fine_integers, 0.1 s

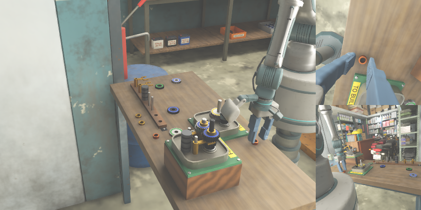R 366 351 829, 9 3 -100, 97 22 9, 34. Base. Camera 846 1301 1567, -11 -85 -51, -99 13 0
36567,35128,82931,19213,24132,1195,3427,0,0,0

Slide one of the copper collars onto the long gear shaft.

36406,34995,81403,19265,24194,1119,2927,22,7,0
